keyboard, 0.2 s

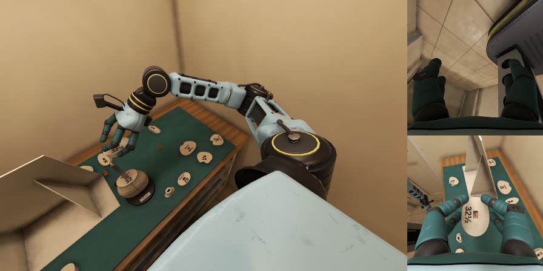R -261 315 228, -65 62 -44, -55 2 84, 19, tips 19 -18 130, 19 17 129, -19 32 131, -19 -32 131. L -109 973 -374, 39 90 -21, 8 19 98, 112, tips 19 66 131, 19 -66 131, -19 -66 131, -19 66 131. Base. Head -46 50. Camera 1478, 0 77 64, 100 0 0

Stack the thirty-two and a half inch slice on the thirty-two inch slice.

R> a8 f5 s18 q6 x1
